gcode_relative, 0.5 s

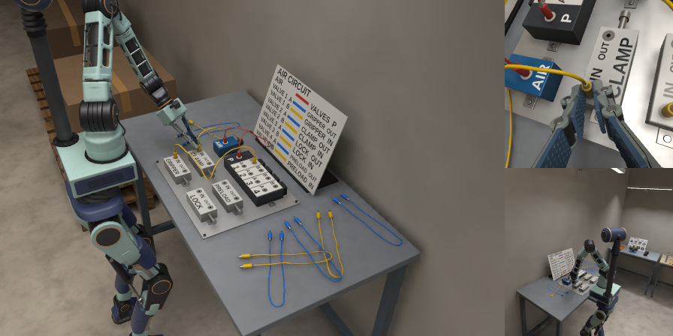R 373 44 71, 37 -55 -75, -87 -50 -6, 13. Base. Camera -188 -1448 1161, 38 70 -61, 88 -48 1

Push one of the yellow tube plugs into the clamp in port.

G91 G1 X0.5 Y-0.6 Z-4.9 A0.0 B0.0 C0.0 S0.0
